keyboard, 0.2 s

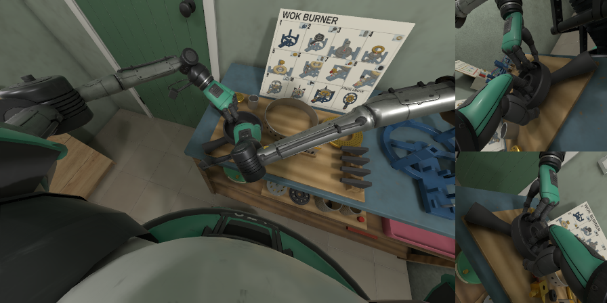R 49 448 264, 21 95 21, -12 -19 97, 20, tips 15 30 124, 24 64 125, 6 65 125, -10 40 66, -21 39 60. L -8 449 380, 29 96 4, -70 18 69, 19, tips 15 -30 124, 24 -64 125, 7 -64 125, -10 -40 66, -22 -39 59. Base. Head 14 57. Camera 512, -2 88 47, 100 2 0

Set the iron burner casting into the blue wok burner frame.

R> x9 thumb 0 3 0 index 0 -4 0 middle 0 -4 0 L> x9 thumb 0 -4 0 index 0 3 0 middle 0 4 0
